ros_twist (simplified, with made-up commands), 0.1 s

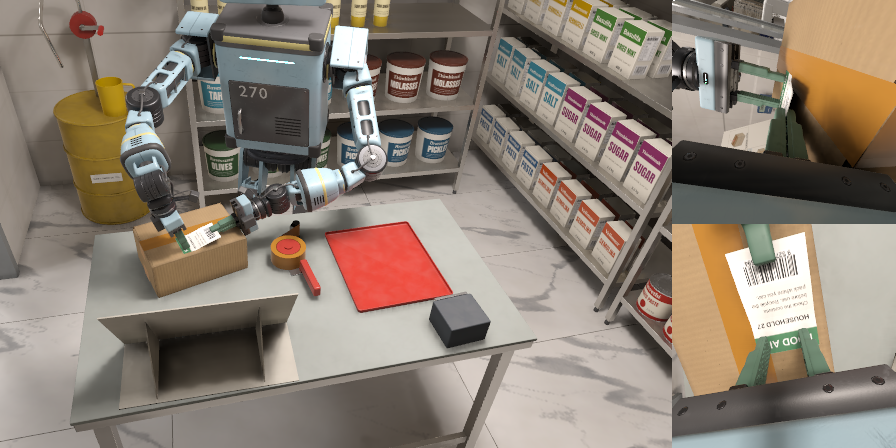R 577 -142 135, -16 22 -96, 78 62 1, 36. L 519 -67 139, 61 -76 -21, -12 18 -98, 0. Base. Camera 1684 365 1124, -79 -6 -61, -12 99 6

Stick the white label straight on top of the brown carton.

right_twist: {linear: {x: 0.000, y: 0.000, z: 0.000}, angular: {x: 0.00, y: 0.00, z: 0.00}}
right_gripper: {position: 0.036}
left_twist: {linear: {x: 0.000, y: 0.000, z: 0.000}, angular: {x: 0.00, y: 0.00, z: 0.00}}
left_gripper: {position: 0.000}
cmd_vel: {linear: {x: 0.000, y: 0.000}, angular: {z: 0.00}}
